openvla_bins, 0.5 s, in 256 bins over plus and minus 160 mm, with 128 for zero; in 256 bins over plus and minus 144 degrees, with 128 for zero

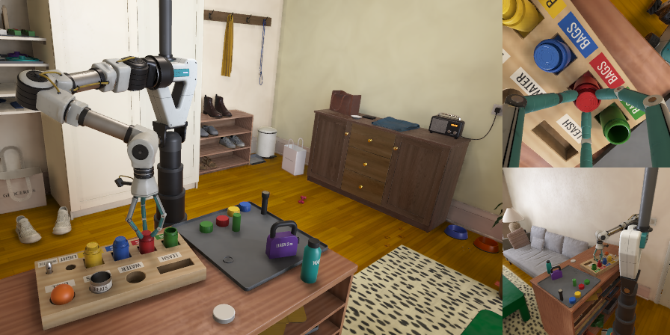R -341 212 1179, -7 93 37, 60 -25 75, 28, tips 0 -20 199, 19 11 199, -17 10 199. Base. Camera 738, 8 -93 -35

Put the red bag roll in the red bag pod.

132 115 126 128 128 128 48 128 123 129 133 131 129 123 131 128 128 128 128
